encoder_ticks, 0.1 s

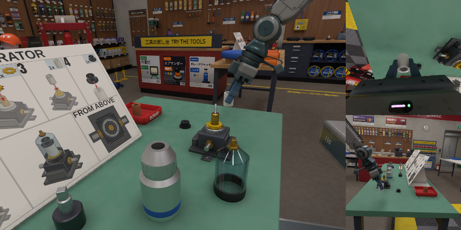R joints 44 10 32 133 7 15 -23, 483 -82 880, 42 2 -91, -5 100 0, 30. Torso joints 411. Camera 518 579 1085, 21 -90 -38, -98 -22 -3
2552,2158,2410,3560,2129,2222,1783,30,411

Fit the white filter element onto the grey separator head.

2618,2090,2483,3507,2219,2359,1653,20,411
